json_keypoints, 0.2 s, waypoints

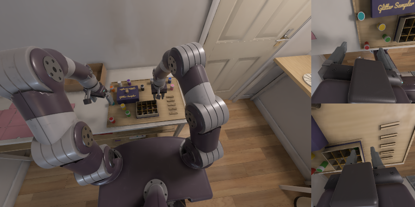R 447 -88 91, 1 1 -100, -1 -100 -1, 44. L 407 250 179, 1 1 -100, -30 -95 -1, 94. Base. Camera 9 -8 745, 51 -7 -86, -13 -99 0
{"right": {"points": [446.2, -88.8, 211.1, 447.8, -55.9, 91.4, 447.1, -120.0, 90.9]}, "left": {"points": [406.6, 248.9, 298.9, 390.0, 195.2, 178.5, 424.6, 303.8, 179.3]}, "base": [0.0, 0.0, 0.000]}

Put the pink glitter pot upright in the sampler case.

{"right": {"points": [482.8, -130.4, 217.2, 485.8, -97.9, 97.3, 484.6, -161.9, 97.0]}, "left": {"points": [406.9, 248.7, 298.8, 390.3, 195.1, 178.4, 424.9, 303.7, 179.3]}, "base": [0.1, 0.0, 0.000]}
